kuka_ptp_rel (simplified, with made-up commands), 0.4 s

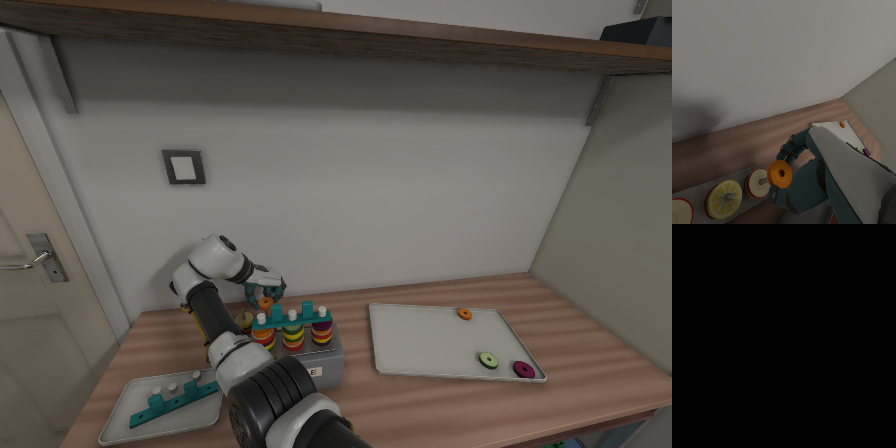R joints 65 -15 41 -45 -99 83, 660 -185 121, 0 0 -100, 20 -98 0, 33, tips 15 22 125, 24 70 125, 6 71 125, -10 43 56, -22 42 51. Torso joints 292. Base. Camera 112 -50 622, 76 -48 -44, -52 -86 4

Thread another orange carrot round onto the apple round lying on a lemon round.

PTP_REL {A1 -0.45, A2 -0.07, A3 0.91, A4 -0.19, A5 -0.32, A6 -0.35}
GRIP(18.4)
SET_ring({ring_x -0.4, ring_y 1.0, ring_z -0.2})
